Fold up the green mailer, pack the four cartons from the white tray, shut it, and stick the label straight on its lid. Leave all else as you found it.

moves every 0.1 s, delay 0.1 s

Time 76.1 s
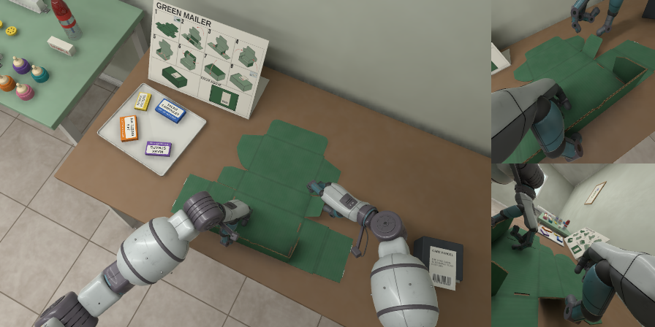C567 R557796344468588536440452564033t522523640i523597644m508554593e587738202 L494811322500594465447470421037t522481642i523402643m509446593e389775254

R478506509509501509500t504497502
R475512512502501503500t503494503 Lt500501501i500488504
R474518513494501496500t501491503
R477516515489500491500t500491502e505481522
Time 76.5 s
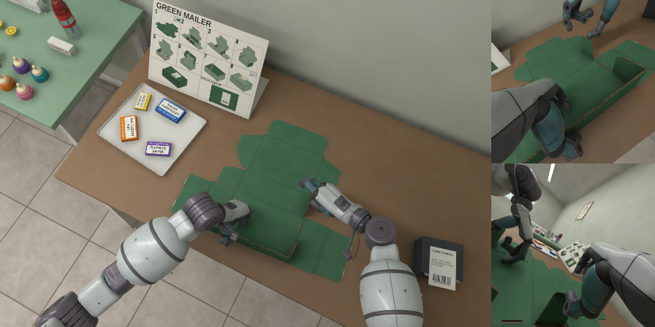C567 R548798347461582542445442560033t526522641i523597644m508554593e582744204 L494811322500594465446470421038t522482642i523402643m509446593e389775254

R480512515487500488500t498495501e509471528
R481516513486500487500t498497501e506470530 L499514496t500499500
R482521511487500488500t498499500e499476531
R485522510489500490500t498500500
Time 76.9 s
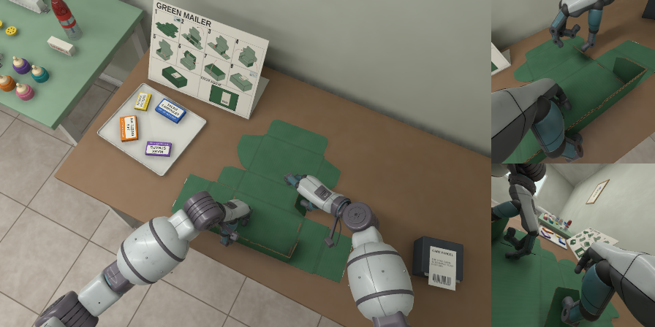C567 R541803351473592529438461568040t524516643i523597644m508554593e584735213 L494811322500594465446470421038t522482643i523402644m509446593e389775254

R491522507493501494500 Li499488503
R494520505t499501500 Lt499499499
R498514502499500499500t499502500
hold
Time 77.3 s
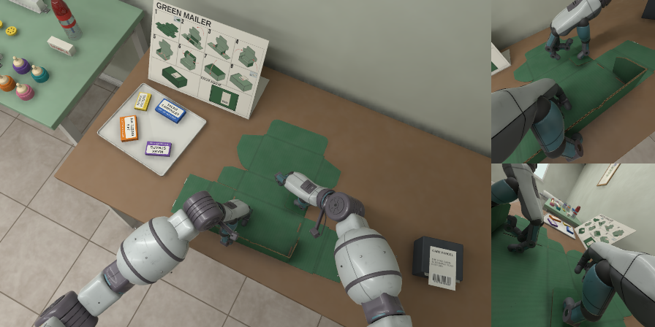C567 R537811353482597519435474572039t522516642i523597644m508554593e580732221 L494811322500594465446470421037t523482642i523402644m509446593e389775254

Rt500501500
Rt500501499
R500502501
R505493500
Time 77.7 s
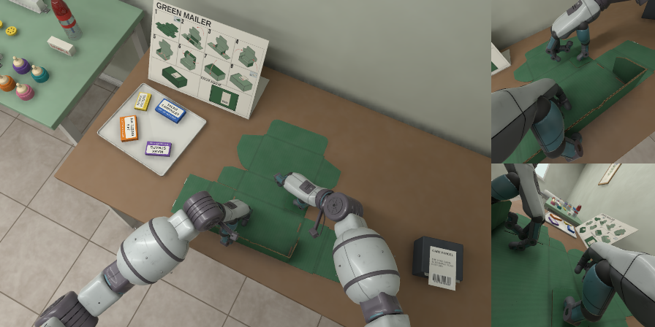C567 R537812353483597519435474571037t522518642i523597644m508554593e580732221 L494811322500594465446470421037t522481642i523402644m509446593e389775254

R511480498500499501500
R521473495
R527477491e519485487
R532483488499500499500 Lt500500501
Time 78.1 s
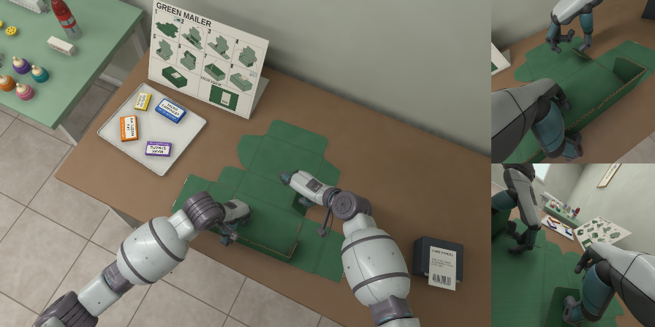C567 R544802351482597519434474571037t522519641i523597644m508554593e586728218 L494811322500594465446470421037t522481642i523402644m509446593e389775254

R536485487497500498500 Lt500501501
R537487481495499497500
R537486473494499496500
R534490462495498496500e525480470
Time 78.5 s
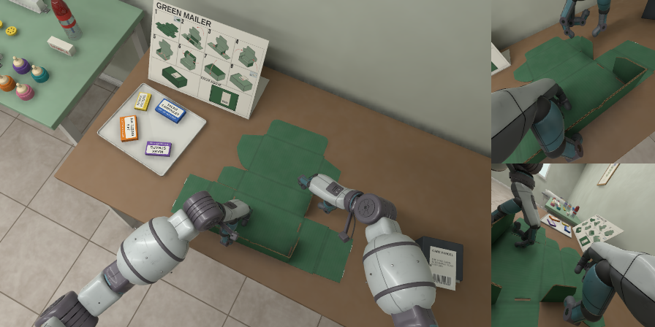C567 R558796343486598515433480572037t522519641i523597644m508554593e594721211 L494811322500594465446470421038t523482643i523402644m509446593e389775254

R532498452497497497500e525485461 Lt499499500
R530505447498496499500e523491455 Li499488502
R529508445498496500500e520494453
R530506447498496500500 Lt499499499
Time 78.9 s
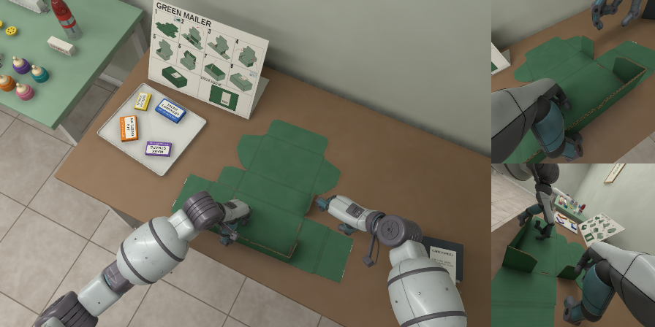C567 R570796322489599512429484569037t522519641i523597644m508554593e604716194 L494811322500594465446470421037t522482643i523402643m509446593e388775254

R529505448498496500500
R522519461
R511539479
R503549495e491519505
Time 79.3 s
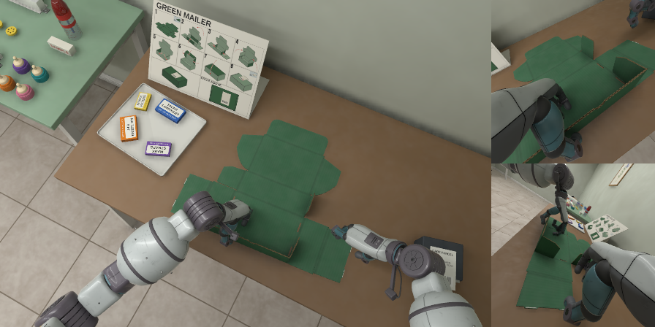C567 R579802306489599510427485567037t522519641i523597644m508554593e607717181 L494811322500594465446470421037t522481642i522401643m509446593e389775254

R499543502 L500515497i500490503
R500526504 Lt501500500
R499513501
R501503501500500499500
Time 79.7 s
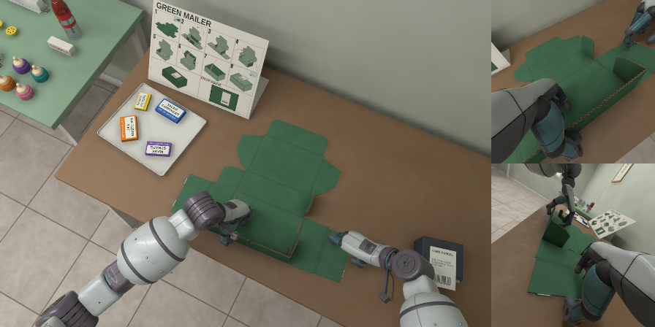C567 R579814306489599510427485567037t522519641i523597644m508554593e604722184 L494811322500594465446470421037t523481642i523402643m509446593e389775254

hold
hold
R500503501
R501505501 Lt499500500
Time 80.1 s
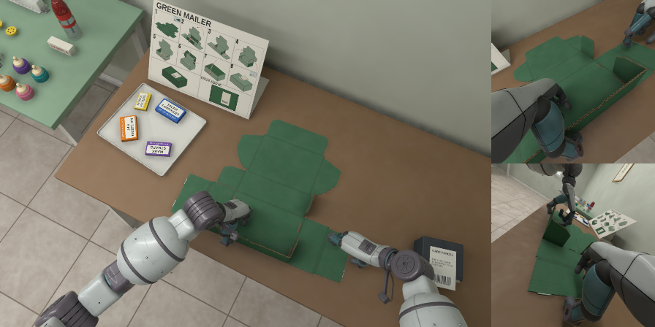C567 R579814306490599510427486567037t522519641i523597644m508554593e604722183 L494811322500593465446470421037t523481642i523402643m509446593e389775254

R501507501 Li499489504
R501508502
R500508502
R501501501t500500501
